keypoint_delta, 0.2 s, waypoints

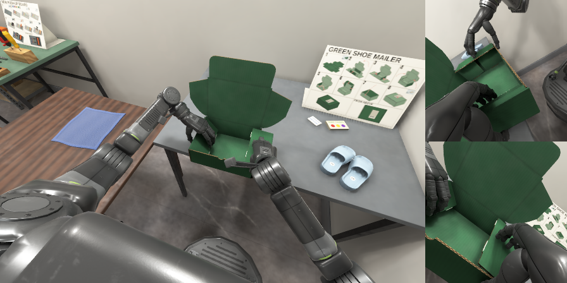R 149 536 340, 1 97 26, 23 -26 94, 87, tips 15 -1 124, 21 99 125, 4 101 124, -13 91 121, -27 92 108. L -60 582 448, 6 99 -15, -95 10 28, 68, tips 15 -14 124, 21 -96 125, 5 -98 125, -12 -98 122, -27 -90 109. Base. Head 20 51. Camera 625, -1 79 62, 100 1 0

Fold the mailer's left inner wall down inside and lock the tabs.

R501512503502494502495510476t499501500i500495501m500492501r500501500l500500500 L504506499496497501487503503t500498500i500501500m500501500r500500500l500500500 B500500500 E501499
